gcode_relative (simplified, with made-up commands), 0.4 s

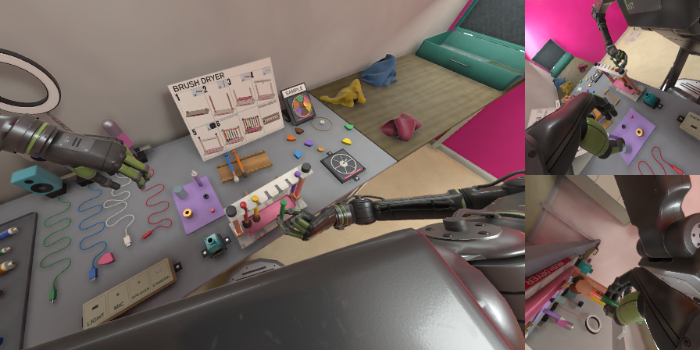R 250 -126 138, 68 73 -4, -73 68 3, 8, tips 15 35 124, 24 58 126, 7 59 125, -10 42 56, -22 42 51. L 369 221 283, 0 -1 -100, 11 99 -1, 42, tips 15 -18 124, 24 -75 125, 6 -76 126, -10 -40 66, -22 -39 59. Base. Head -16 56. Camera 89 -19 626, 53 -15 -83, -27 -96 0

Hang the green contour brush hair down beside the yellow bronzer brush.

T1 G91 G1 X9.1 Y18.7 Z-3.2 A0.9 B-2.1 C0.8 S0.0
T1 M100 (thumb) 1.5 -0.5 0.1
T1 M100 (index) -0.6 -1.4 -0.9
T1 M100 (ring) 0.4 1.1 -0.7
T2 G91 G1 X0.4 Y0.5 Z-0.2 A0.0 B0.0 C0.0 S41.9
